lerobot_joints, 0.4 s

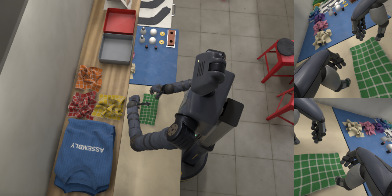R joints -15 19 -31 100 -20 -54 70, 353 -153 73, -1 16 -99, 93 -35 -7, 38, tips 15 20 124, 21 73 125, 4 73 125, -13 74 122, -27 76 110. L joints 35 15 -78 67 56 -35 -11, 431 -35 73, -16 -1 -99, -49 87 7, 37, tips 15 -21 124, 21 -73 125, 4 -73 125, -13 -74 121, -28 -75 109. Torso joints 931. Base. Camera 95 560 1784, 16 -36 -92, -90 -44 1
{"right_j1.pos": -15.2, "right_j2.pos": 19.3, "right_j3.pos": -31.5, "right_j4.pos": 99.5, "right_j5.pos": -19.8, "right_j6.pos": -53.6, "right_j7.pos": 69.9, "right_grip.pos": 39, "right_thumb_x.pos": 14.9, "right_thumb_y.pos": 20.3, "right_thumb_z.pos": 124.0, "right_index_x.pos": 20.8, "right_index_y.pos": 73.0, "right_index_z.pos": 125.4, "right_middle_x.pos": 3.7, "right_middle_y.pos": 73.2, "right_middle_z.pos": 125.0, "right_ring_x.pos": -12.8, "right_ring_y.pos": 73.5, "right_ring_z.pos": 121.9, "right_little_x.pos": -27.4, "right_little_y.pos": 75.6, "right_little_z.pos": 109.7, "left_j1.pos": 34.9, "left_j2.pos": 14.9, "left_j3.pos": -78.2, "left_j4.pos": 66.6, "left_j5.pos": 56.3, "left_j6.pos": -34.6, "left_j7.pos": -11.0, "left_grip.pos": 38, "left_thumb_x.pos": 14.8, "left_thumb_y.pos": -21.0, "left_thumb_z.pos": 124.3, "left_index_x.pos": 21.2, "left_index_y.pos": -73.0, "left_index_z.pos": 125.0, "left_middle_x.pos": 4.1, "left_middle_y.pos": -72.8, "left_middle_z.pos": 125.2, "left_ring_x.pos": -13.0, "left_ring_y.pos": -74.0, "left_ring_z.pos": 121.4, "left_little_x.pos": -27.6, "left_little_y.pos": -75.2, "left_little_z.pos": 109.0, "t1.pos": 930.7, "forward.pos": 0.0, "left.pos": 0.0, "turn_left.pos": 0.0}

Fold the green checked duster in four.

{"right_j1.pos": -19.1, "right_j2.pos": 10.7, "right_j3.pos": -33.9, "right_j4.pos": 96.1, "right_j5.pos": -38.3, "right_j6.pos": -58.1, "right_j7.pos": 88.4, "right_grip.pos": 40, "right_thumb_x.pos": 15.1, "right_thumb_y.pos": 20.1, "right_thumb_z.pos": 124.0, "right_index_x.pos": 20.8, "right_index_y.pos": 73.4, "right_index_z.pos": 124.6, "right_middle_x.pos": 3.7, "right_middle_y.pos": 73.6, "right_middle_z.pos": 125.0, "right_ring_x.pos": -12.8, "right_ring_y.pos": 73.6, "right_ring_z.pos": 121.8, "right_little_x.pos": -27.3, "right_little_y.pos": 75.8, "right_little_z.pos": 109.7, "left_j1.pos": 36.1, "left_j2.pos": 12.8, "left_j3.pos": -79.4, "left_j4.pos": 59.2, "left_j5.pos": 78.2, "left_j6.pos": -35.6, "left_j7.pos": -41.0, "left_grip.pos": 39, "left_thumb_x.pos": 14.9, "left_thumb_y.pos": -20.7, "left_thumb_z.pos": 124.3, "left_index_x.pos": 21.2, "left_index_y.pos": -73.1, "left_index_z.pos": 125.0, "left_middle_x.pos": 4.1, "left_middle_y.pos": -72.8, "left_middle_z.pos": 125.2, "left_ring_x.pos": -13.0, "left_ring_y.pos": -74.0, "left_ring_z.pos": 121.4, "left_little_x.pos": -27.6, "left_little_y.pos": -75.4, "left_little_z.pos": 109.0, "t1.pos": 930.7, "forward.pos": 0.0, "left.pos": 0.0, "turn_left.pos": 0.0}
